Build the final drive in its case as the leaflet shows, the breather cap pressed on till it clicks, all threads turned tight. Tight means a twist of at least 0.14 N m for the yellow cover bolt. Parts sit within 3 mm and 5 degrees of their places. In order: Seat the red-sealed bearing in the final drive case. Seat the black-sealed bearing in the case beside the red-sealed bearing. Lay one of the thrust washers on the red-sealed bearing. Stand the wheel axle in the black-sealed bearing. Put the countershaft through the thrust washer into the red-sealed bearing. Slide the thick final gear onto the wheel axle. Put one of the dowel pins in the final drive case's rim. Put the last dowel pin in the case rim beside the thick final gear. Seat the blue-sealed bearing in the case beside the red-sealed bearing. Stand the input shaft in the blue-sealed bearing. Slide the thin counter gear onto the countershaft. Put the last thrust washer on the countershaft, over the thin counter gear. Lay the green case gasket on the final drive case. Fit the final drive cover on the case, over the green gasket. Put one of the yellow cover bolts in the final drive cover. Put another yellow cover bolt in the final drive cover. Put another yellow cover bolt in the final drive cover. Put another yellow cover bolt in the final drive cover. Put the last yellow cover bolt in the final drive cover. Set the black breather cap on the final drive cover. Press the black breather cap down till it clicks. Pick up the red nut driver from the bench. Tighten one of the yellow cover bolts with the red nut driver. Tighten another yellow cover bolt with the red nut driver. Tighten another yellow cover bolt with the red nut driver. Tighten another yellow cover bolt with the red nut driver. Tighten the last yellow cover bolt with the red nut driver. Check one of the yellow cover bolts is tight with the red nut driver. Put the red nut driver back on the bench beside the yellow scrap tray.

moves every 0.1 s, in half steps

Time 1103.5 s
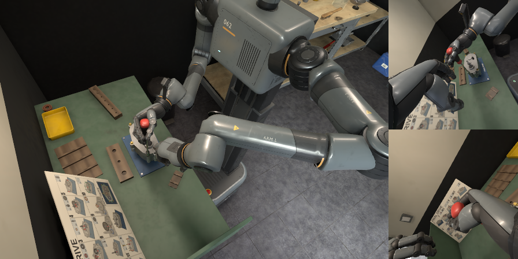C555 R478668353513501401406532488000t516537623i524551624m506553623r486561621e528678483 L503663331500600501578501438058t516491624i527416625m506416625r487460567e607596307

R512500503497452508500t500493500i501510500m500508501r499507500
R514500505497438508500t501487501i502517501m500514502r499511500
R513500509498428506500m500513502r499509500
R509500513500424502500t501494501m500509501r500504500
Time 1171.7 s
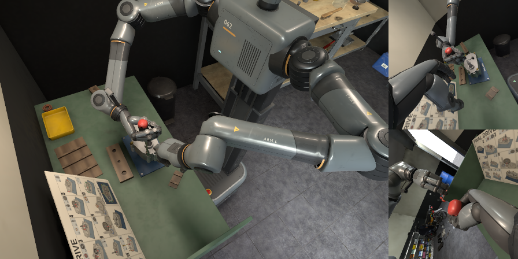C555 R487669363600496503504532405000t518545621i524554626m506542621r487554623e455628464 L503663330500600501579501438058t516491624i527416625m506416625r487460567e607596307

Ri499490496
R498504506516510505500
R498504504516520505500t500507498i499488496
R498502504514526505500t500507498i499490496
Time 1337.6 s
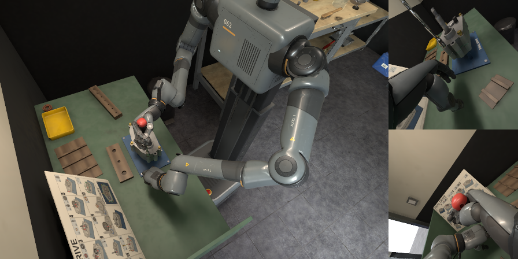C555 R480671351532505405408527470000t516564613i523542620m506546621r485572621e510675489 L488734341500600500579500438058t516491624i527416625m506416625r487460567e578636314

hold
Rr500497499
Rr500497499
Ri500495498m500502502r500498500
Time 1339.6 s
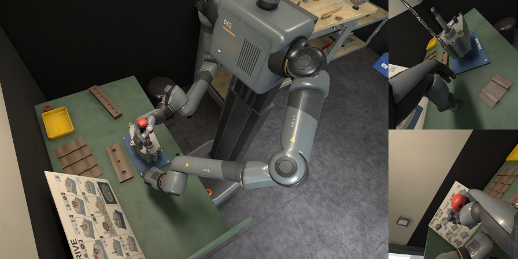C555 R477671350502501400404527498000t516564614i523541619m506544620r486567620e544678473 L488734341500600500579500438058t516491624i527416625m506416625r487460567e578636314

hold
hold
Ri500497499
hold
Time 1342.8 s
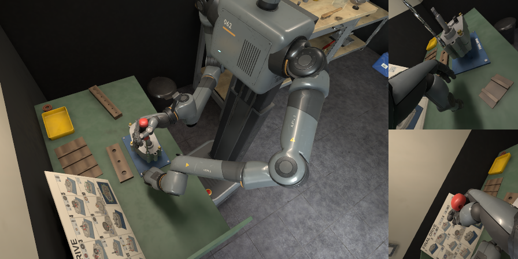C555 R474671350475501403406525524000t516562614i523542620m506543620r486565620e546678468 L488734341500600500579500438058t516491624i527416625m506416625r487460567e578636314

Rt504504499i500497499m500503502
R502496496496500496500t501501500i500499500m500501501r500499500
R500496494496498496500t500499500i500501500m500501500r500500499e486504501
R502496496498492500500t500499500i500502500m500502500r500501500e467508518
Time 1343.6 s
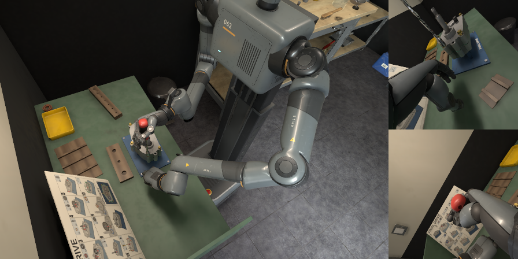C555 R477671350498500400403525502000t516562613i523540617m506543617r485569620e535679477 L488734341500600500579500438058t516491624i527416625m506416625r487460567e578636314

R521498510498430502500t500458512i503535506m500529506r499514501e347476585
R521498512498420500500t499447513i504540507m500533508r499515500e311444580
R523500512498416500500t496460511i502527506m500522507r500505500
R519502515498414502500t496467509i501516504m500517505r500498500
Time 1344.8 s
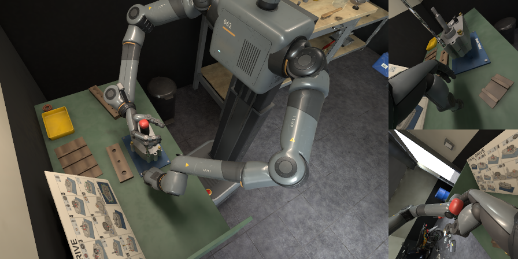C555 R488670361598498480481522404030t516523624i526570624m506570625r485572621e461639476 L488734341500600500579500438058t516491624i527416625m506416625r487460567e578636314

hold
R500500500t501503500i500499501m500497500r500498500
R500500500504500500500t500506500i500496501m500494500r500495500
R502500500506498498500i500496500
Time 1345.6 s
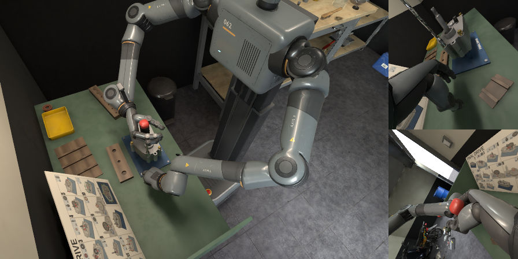C555 R489670361598498480481525405011t517533624i525561625m506560625r486562621e461638476 L488734341500600500579500438058t516491624i527416625m506416625r487460567e578636314

R504500500t500506500i499493500m500494500r500495500
Rt500506499i499493499m500494499r500495500
R502500500500502500500t500502499i500497499m500499499r500499500
R504500500t501509496i500494497m500498498r500499499
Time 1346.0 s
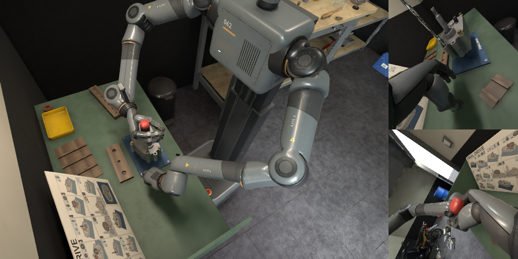C555 R489670361598498480481525405000t517538624i524553625m506553624r486557621e461638476 L488734341500600500579500438058t516491624i527416625m506416625r487460567e578636314

Rt502518493i499491496m500497498r500497499
Rt503523490i499488494m500494497
R502500500r500498499
Ri499488495r500498499
hold
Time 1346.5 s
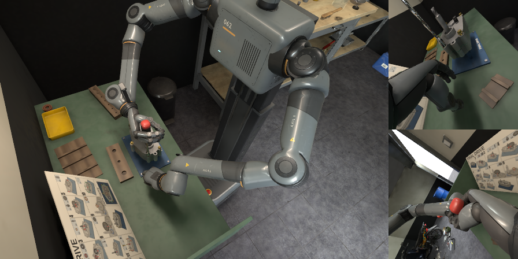C555 R490670361598498480481525405000t516544621i524552624m506552623r487556620e461638477 L488734341500600500579500438058t516491624i527416625m506416625r487460567e578636314

Rr500499500
hold
Ri499487494
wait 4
R500500502
hold
hold
hold
R496500496500518498500
R495500492502530498500
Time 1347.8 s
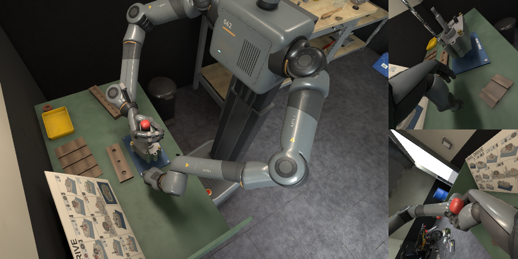C555 R489670360597498475476525406000t516544621i524552624m506552623r487556620e462639479 L488734341500600500579500438058t516491624i527416625m506416625r487460567e578636314

R496500496502522500500
hold
hold
hold
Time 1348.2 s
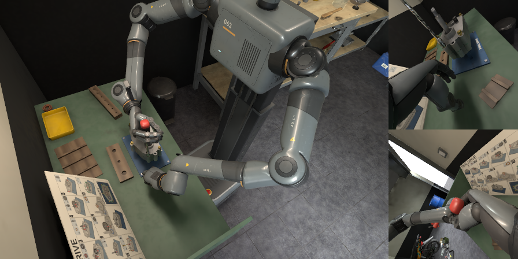C555 R489670359594498466467525409000t516544621i524552624m506552623r487556620e463640482 L488734341500600500579500438058t516491624i527416625m506416625r487460567e578636314

hold
R500500496500516498500
R499500492500530498500
R498500496502522500500
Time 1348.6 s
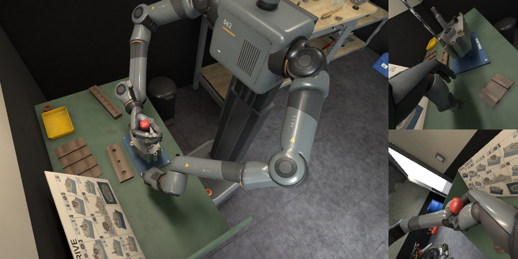C555 R488670358590498456458525413000t516547620i524551624m506551622r487555620e466643485 L488734341500600500579500438058t516491624i527416625m506416625r487460567e578636314

Rr500499500
hold
Rt504510496i499493497m500497499
R500500498500502498500
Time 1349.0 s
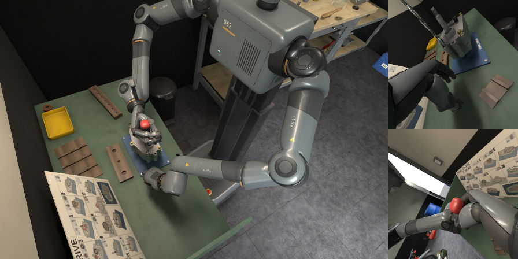C555 R488670357588499453455525414000t516555617i523544620m506550622r487555620e466643486 L488734341500600500579500438058t516491624i527416625m506416625r487460567e578636314

Rt503506497r500499500
R500500498500508498500
R498500494502522500500
R496500494502526500500i500497499m500499500r500498499
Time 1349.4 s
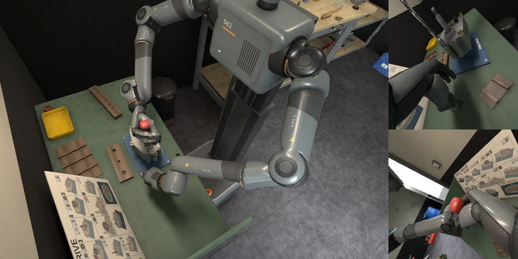C555 R488670356584498446448526418000t516557616i523543620m506548621r487554620e469646488 L488734341500600500579500438058t516491624i527416625m506416625r487460567e578636314

hold
Rr500499500
hold
hold
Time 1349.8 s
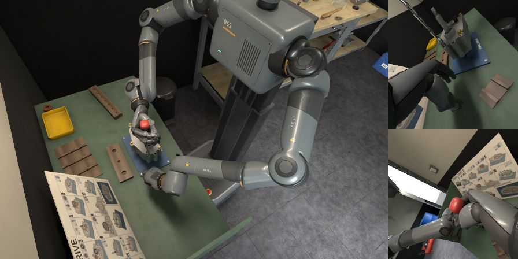C555 R487670356581498441443526422000t516556616i523542620m506546620r487554620e471648490 L488734341500600500579500438058t516491624i527416625m506416625r487460567e578636314

R498500496500516500500
R495500492500530498500
R496498496502522498500
hold
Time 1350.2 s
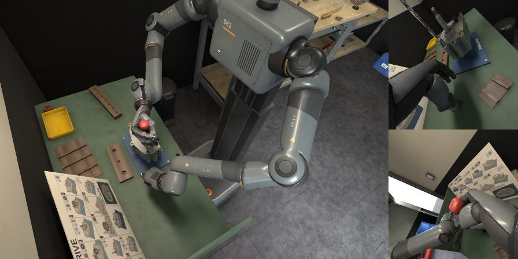C555 R486670354572498431434526430000t516555616i523542620m506544619r487555620e477654492 L488734341500600500579500438058t516491624i527416625m506416625r487460567e578636314

Ri500499500
hold
R502500500500504498500
R498500498500516500500
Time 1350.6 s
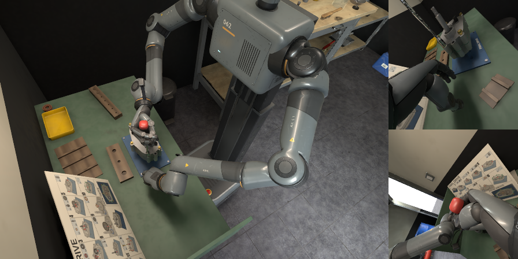C555 R485670354571498430433526431000t516554616i523542620m506543618r487555620e478655492 L488734341500600500579500438058t516491624i527416625m506416625r487460567e578636314

R492500495502528500500
R492500497502522498500
hold
hold
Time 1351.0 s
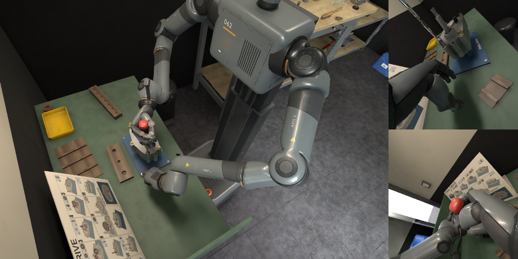C555 R484670353562498421424526440000t516554616i523542620m506543618r487555620e486661493 L488734341500600500579500438058t516491624i527416625m506416625r487460567e578636314

hold
R498500498502516498500
R494500496502530498500
R496500498500522500500
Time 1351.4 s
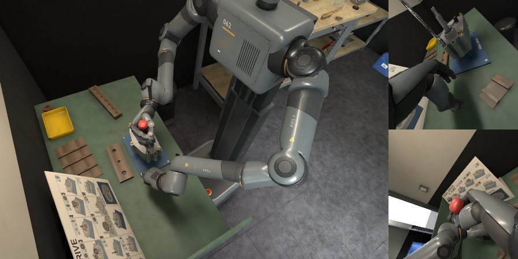C555 R483670352553498415418527449000t516555616i523542620m506544619r487555620e494667493 L488734341500600500579500438058t516491624i527416625m506416625r487460567e578636314

R500500500500508500500i500497499r500498499
hold
hold
Rt504506497
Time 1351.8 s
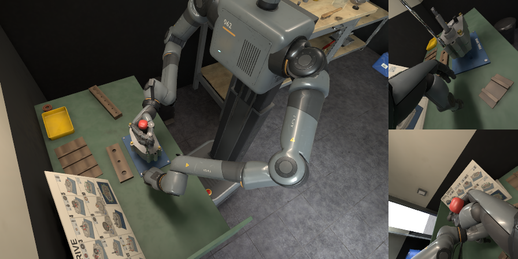C555 R482670352550498413417527451000t516556616i523543620m506544619r487554620e497668492 L488734341500600500579500438058t516491624i527416625m506416625r487460567e578636314

hold
R502500498500510498500t504507497
R498500496500524498500
R496500496502526498500r500499500
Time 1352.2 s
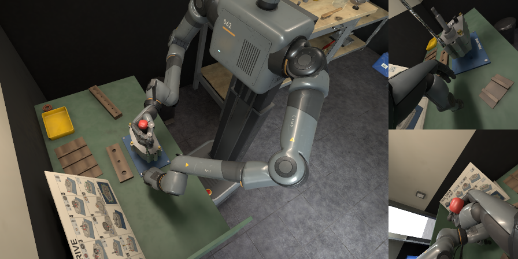C555 R482670352543498410413527458000t515555617i523543620m506543618r487555620e504672491 L488734341500600500579500438058t516491624i527416625m506416625r487460567e578636314

R498500498r500499500
hold
R500500500500502498500
hold
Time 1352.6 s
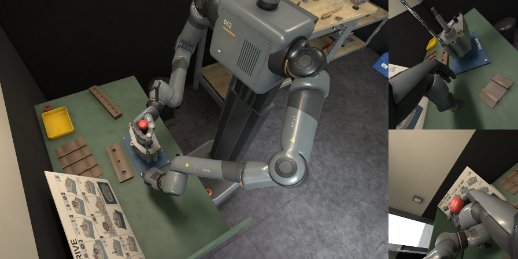C555 R481670351538499407411526463000t515555616i523543620m506543618r487556620e509674489 L488734341500600500579500438058t516491624i527416625m506416625r487460567e578636314

hold
R498500498500516498500
R492500497500530498500
R496500500500522496500
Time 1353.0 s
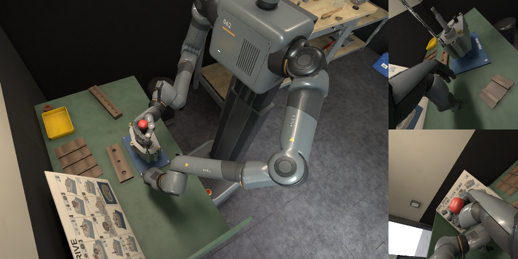C555 R480670351528499404407526473000t515555616i523543620m506543618r487556620e520677486 L488734341500600500579500438058t516491624i527416625m506416625r487460567e578636314

R500500500
R498500500500504498500
hold
hold
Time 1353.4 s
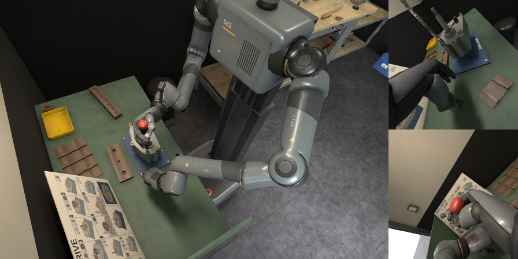C555 R479670351524499403406526477000t515555616i523543620m506543618r487556620e524678484 L488734341500600500579500438058t516491624i527416625m506416625r487460567e578636314

R498500498500516496500
R494500498500528498500e598508451
R496500498500522498500
hold
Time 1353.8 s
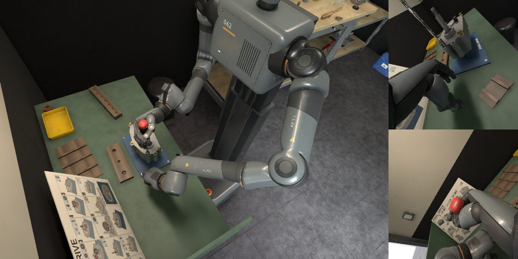C555 R478670350511499401404527489000t515555616i523543620m506543618r487556620e536679478 L488734341500600500579500438058t516491624i527416625m506416625r487460567e578636314

hold
hold
hold
Re485500507
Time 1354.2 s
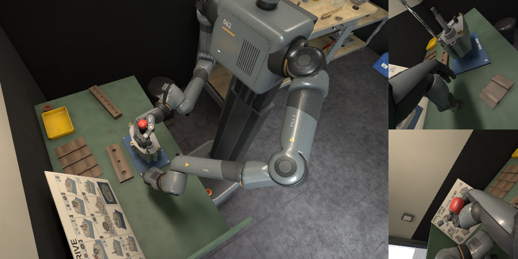C555 R477670350511499401404527489000t515555616i523543620m506543618r487556620e537679477 L488734341500600500579500438058t516491624i527416625m506416625r487460567e578636314

Re469500516
Rt505508496i500498499e459500517
R500500502500502496500e463500515
R496500502500514496500e513502489
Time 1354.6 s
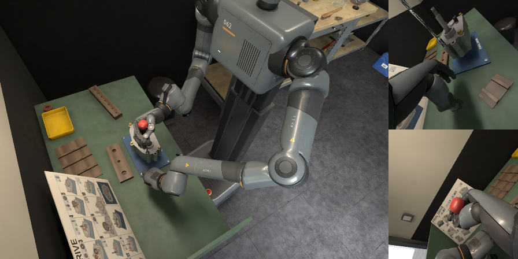C555 R477670350510499401404527490000t515555616i523543620m506543618r487556620e529679480 L488734341500600500579500438058t516491624i527416625m506416625r487460567e578636314

R490500501500528498500e567500461
R494500500500524498500
hold
hold
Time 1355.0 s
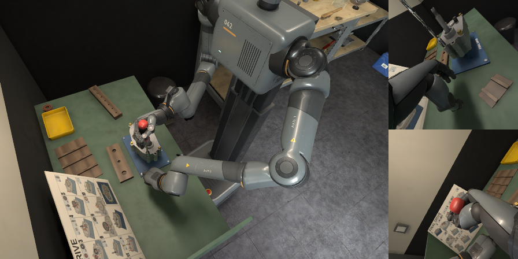C555 R476670350497499400404527503000t515555616i523542620m506543618r487556620e539679475 L488734340500600501579500438058t516491624i527416625m506416625r487460567e578636314

hold
R494502506500516496500e521498484
R492502503500530498500e530496472
R496500500500522498500
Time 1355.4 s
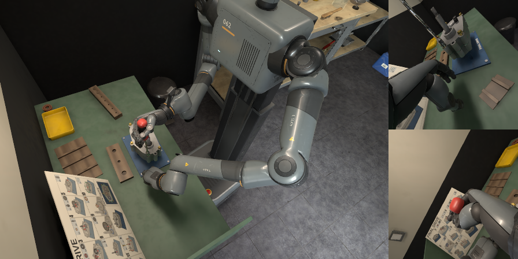C555 R474670351486499401405527513000t515555616i523542620m506543618r487555620e542678472 L488734341500600500579500438058t516491624i527416625m506416625r487460567e578636314

R500500498500508498500
Rt506509496i500499500
hold
R500500502
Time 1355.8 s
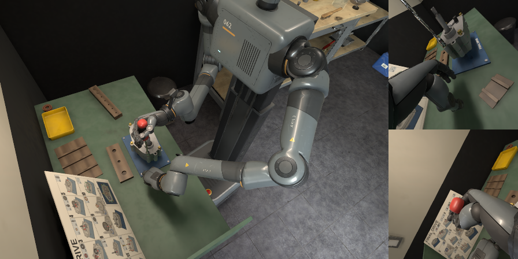C555 R473670351483500401405527516000t515555616i523543620m506543618r487556620e543678471 L488734341500600500579500438058t516491624i527416625m506416625r487460567e578636314

hold
hold
hold
hold
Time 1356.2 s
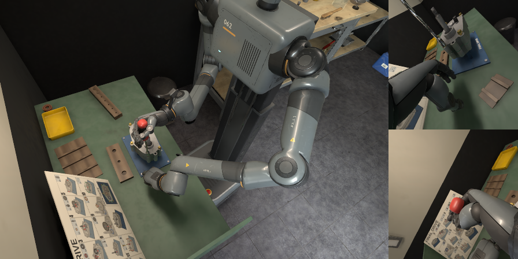C555 R473671351483500401405527516000t515555616i523543620m506543618r487556620e543678471 L488734341500600500579500438058t516491624i527416625m506416625r487460567e578636314

hold
hold
hold
hold
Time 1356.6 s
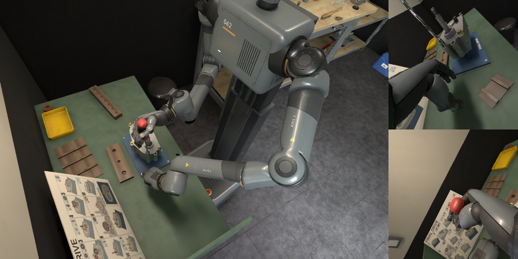C555 R473670351483500401405527516000t515555616i523543620m506543618r487556620e543678471 L488734341500600500579500438058t516491624i527416625m506416625r487460567e578636314

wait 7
Rt507510496i500500501r500497499
Rt506509496
R502500498t503504498m500502501r500499500
R504500496t500499500i500500499m500501500r500501500e490502503
Ri500501500r500502500e486504505
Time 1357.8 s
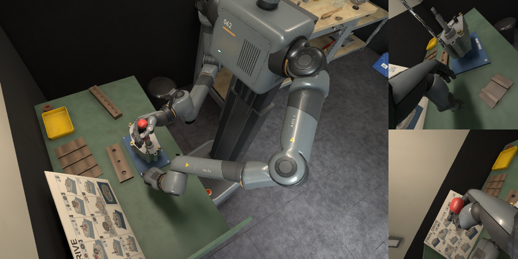C555 R474670350483500401405527516000t515554616i523542620m506543617r487556620e542678471 L488734341500600500579500438058t516491624i527416625m506416625r487460567e578636314

Rt500498500i500503500m500503501r500502500
Rt500497501i500504501m500504501r500502500
R502500500t499495501i501506502m500506502r500504500
Rt499478505i502520505m500513505r499510500
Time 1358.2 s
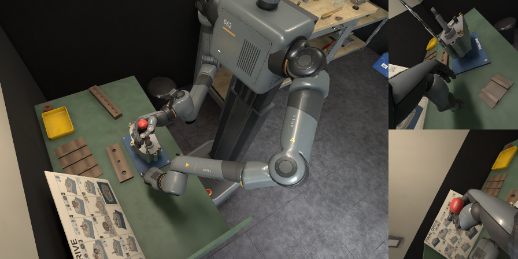C555 R474670350483500401405528516000t515555615i523542618m506543616r486560620e541679472 L488734341500600500579500438058t516491624i527416625m506416625r487460567e578636314

Rt498466507i502527507m500519508r499510500
Rt498458507i503531508m500520509r499511500
Rt497451507i503538509r500504500
Rt496465508i502527510m500521511r500500501
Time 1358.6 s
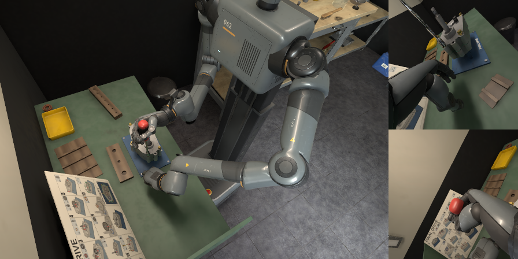C555 R474671350483500402405528517000t515553613i523543616m506543615r485571621e541679472 L488734341500600500579500438058t516491624i527416625m506416625r487460567e578636314

Rt495470507i502524510
Rt494472507m500528512
Rt494467508i502528511
Rt494460508i503534511m500529513
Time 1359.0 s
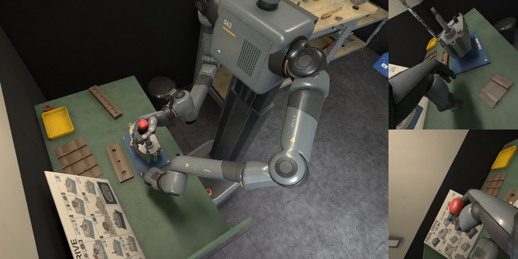C555 R474671350483500402406528517000t515552613i523542618m506543615r485569621e541679472 L488734341500600500579500438058t516491624i527416625m506416625r487460567e578636314

Rt494454507i503539511
Rt495448506i504544509
Rt496443506i504548509
Rt497439505i504549508m500530513
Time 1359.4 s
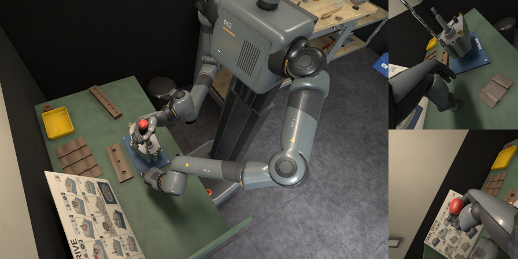C555 R474671350483500402406528517000t515550613i523541619m506542616r485569621e541679472 L488734341500600500579500438058t516491624i527416625m506416625r487460567e578636314

Rt499439505i504547508
Rt501439505i504546507m500530512
Rt502440505i504545507
Rt503442505i504544507m500531512
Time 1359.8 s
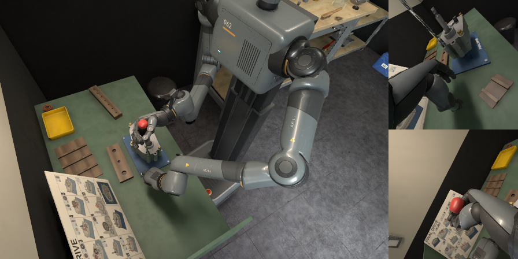C555 R474671350483500402405528517000t515550614i523542617m506543616r485569621e541679472 L488734341500600500579500438058t516491624i527416625m506416625r487460567e578636314

Rt503444505
Rt504446505m500535512
Rt504447505i504544509m500539512
Rt504449506i504545510m500543513
Rt504451506i504546510m500547513
Rt501454507i502529511m500524513r500497499
Rt498463508i502520509m500517510r501491499
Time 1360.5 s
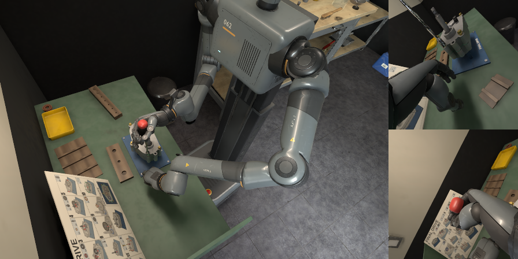C555 R474671350483500402405528517000t516551614i523543617m506544616r485569621e541679472 L488734341500600500579500438058t516491624i527416625m506416625r487460567e578636314

Rt498465508i501518508m500515509r501486500
Rt499470508i501516508m500512509r501486500
Rt499471508i501515508m500510509r501487500
Rt500471508i501514508m500510509r500499500
